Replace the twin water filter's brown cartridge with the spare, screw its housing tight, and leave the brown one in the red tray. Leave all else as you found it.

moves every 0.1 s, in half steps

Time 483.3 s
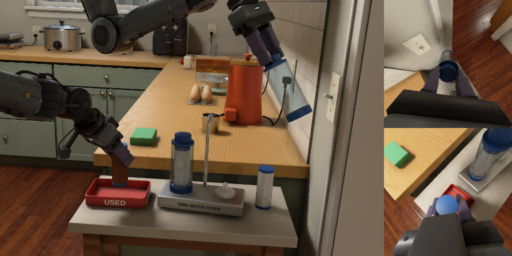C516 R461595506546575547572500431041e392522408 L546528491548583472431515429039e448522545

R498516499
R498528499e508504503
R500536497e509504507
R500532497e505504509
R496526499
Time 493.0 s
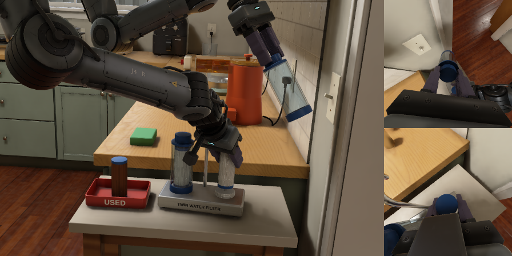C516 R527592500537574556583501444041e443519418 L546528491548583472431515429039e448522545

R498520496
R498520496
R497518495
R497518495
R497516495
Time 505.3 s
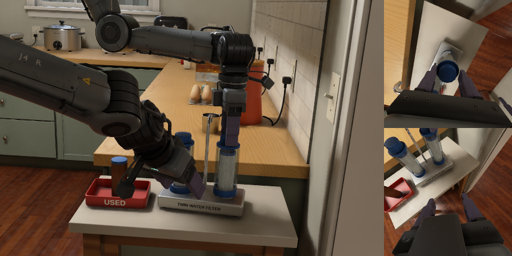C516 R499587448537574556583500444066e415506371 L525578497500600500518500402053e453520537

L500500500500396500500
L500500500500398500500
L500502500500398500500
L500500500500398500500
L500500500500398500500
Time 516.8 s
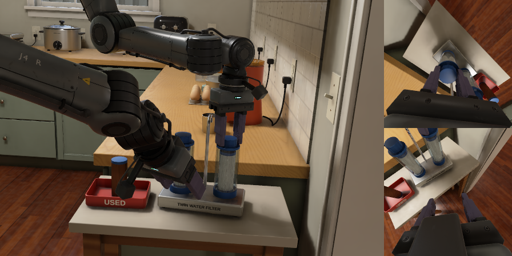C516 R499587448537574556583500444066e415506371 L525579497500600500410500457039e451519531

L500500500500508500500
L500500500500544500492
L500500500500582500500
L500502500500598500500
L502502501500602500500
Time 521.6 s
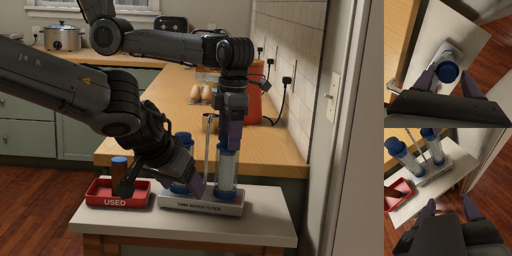C516 R499587448537574556583500444066e415506371 L525580497500600500522500402064e449522538

Le483508502
hold
L497494500
L500484500
L500472500498500499500
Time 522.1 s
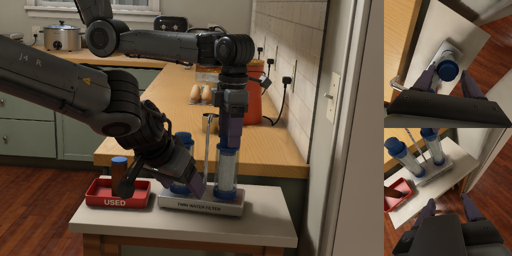C516 R499587448537574556583500444066e415506371 L525577497500600500522500402064e446523538

L496462502498500496500
L491452505496500492500
L484448508493500487500
L476450511489500479500e438522517
L470452515487500474500e426524529
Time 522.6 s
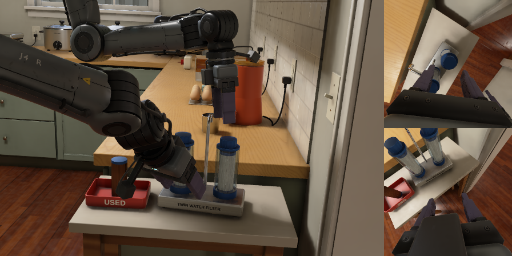C516 R499587448537574556583500444066e415506371 L521564499514599493521490403064e436527538

L468452518485500473500
L469454516485500470500
L473460515487500474500
L477466513489500479500
L484476508491500485500
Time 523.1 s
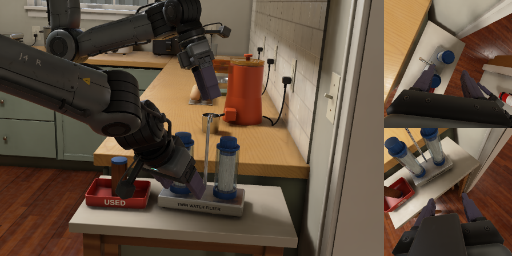C516 R499587448537574556583500444066e415506371 L513553503537591481517474405064e418531547

L489486504496500492500
L497494500498500496500
hold
L500500500
hold
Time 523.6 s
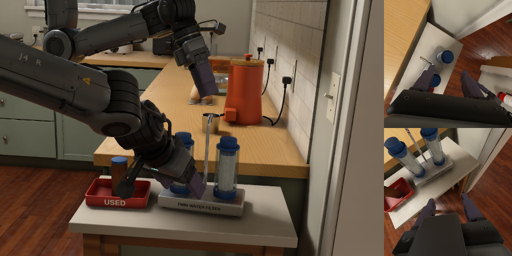C516 R499587448537574556583500444066e415506371 L512551503539590480516472405064e415531549

hold
hold
hold
hold
hold
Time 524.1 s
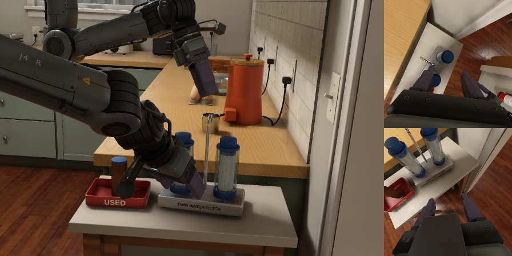C516 R499587448537574556583500444066e415506371 L512551503539590480516472405064e415531549

hold
hold
hold
hold
hold
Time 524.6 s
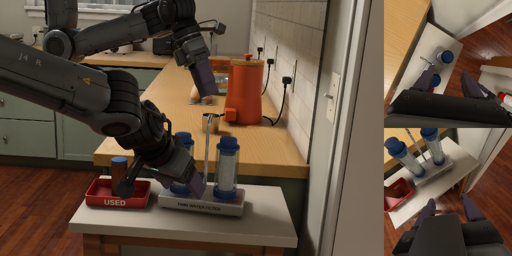C516 R499587448537574556583500444066e415506371 L512551503539590480516472405064e415531549

done
